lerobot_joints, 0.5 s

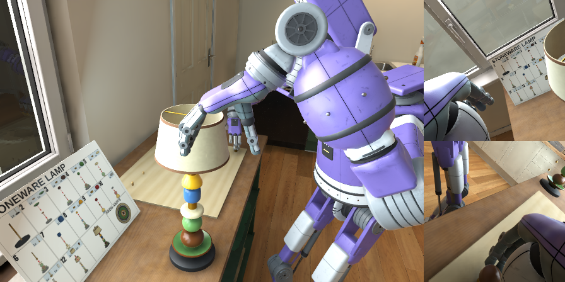R joints 135 120 -146 67 123 -77 -131, 88 -560 40, 0 0 -100, 33 94 0, 21, tips 15 28 124, 24 64 125, 7 63 125, -10 40 63. L joints 94 47 -30 102 75 -105 17, 493 230 482, 0 0 -100, -91 42 0, 96, tips 15 12 123, 21 -106 124, 4 -106 125, -13 -107 122. Torso joints 492. Base. Camera 675 669 722, -31 -84 -44, -94 34 3
{"right_j1.pos": 134.6, "right_j2.pos": 119.8, "right_j3.pos": -146.1, "right_j4.pos": 66.6, "right_j5.pos": 123.3, "right_j6.pos": -77.0, "right_j7.pos": -131.3, "right_grip.pos": 22, "right_thumb_x.pos": 15.3, "right_thumb_y.pos": 27.9, "right_thumb_z.pos": 124.2, "right_index_x.pos": 23.5, "right_index_y.pos": 64.5, "right_index_z.pos": 125.3, "right_middle_x.pos": 6.6, "right_middle_y.pos": 63.1, "right_middle_z.pos": 125.4, "right_ring_x.pos": -9.8, "right_ring_y.pos": 39.7, "right_ring_z.pos": 62.5, "left_j1.pos": 94.0, "left_j2.pos": 46.9, "left_j3.pos": -30.3, "left_j4.pos": 102.2, "left_j5.pos": 74.5, "left_j6.pos": -105.3, "left_j7.pos": 16.5, "left_grip.pos": 100, "left_thumb_x.pos": 15.1, "left_thumb_y.pos": 12.0, "left_thumb_z.pos": 123.1, "left_index_x.pos": 21.1, "left_index_y.pos": -105.7, "left_index_z.pos": 124.2, "left_middle_x.pos": 4.0, "left_middle_y.pos": -106.2, "left_middle_z.pos": 125.3, "left_ring_x.pos": -12.5, "left_ring_y.pos": -106.9, "left_ring_z.pos": 121.5, "t1.pos": 492.2, "forward.pos": 0.0, "left.pos": 0.0, "turn_left.pos": 0.0}

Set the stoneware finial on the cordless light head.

{"right_j1.pos": 129.9, "right_j2.pos": 120.3, "right_j3.pos": -140.7, "right_j4.pos": 70.2, "right_j5.pos": 123.2, "right_j6.pos": -77.5, "right_j7.pos": -129.3, "right_grip.pos": 6, "right_thumb_x.pos": 15.3, "right_thumb_y.pos": 38.9, "right_thumb_z.pos": 121.3, "right_index_x.pos": 22.5, "right_index_y.pos": 59.4, "right_index_z.pos": 124.3, "right_middle_x.pos": 6.4, "right_middle_y.pos": 57.7, "right_middle_z.pos": 123.5, "right_ring_x.pos": -9.8, "right_ring_y.pos": 40.7, "right_ring_z.pos": 57.6, "left_j1.pos": 94.0, "left_j2.pos": 46.9, "left_j3.pos": -30.3, "left_j4.pos": 102.2, "left_j5.pos": 74.6, "left_j6.pos": -105.3, "left_j7.pos": 16.5, "left_grip.pos": 100, "left_thumb_x.pos": 15.1, "left_thumb_y.pos": 12.0, "left_thumb_z.pos": 123.1, "left_index_x.pos": 21.1, "left_index_y.pos": -105.7, "left_index_z.pos": 124.2, "left_middle_x.pos": 4.0, "left_middle_y.pos": -106.2, "left_middle_z.pos": 125.3, "left_ring_x.pos": -12.5, "left_ring_y.pos": -106.9, "left_ring_z.pos": 121.5, "t1.pos": 492.2, "forward.pos": 0.0, "left.pos": 0.0, "turn_left.pos": 0.0}
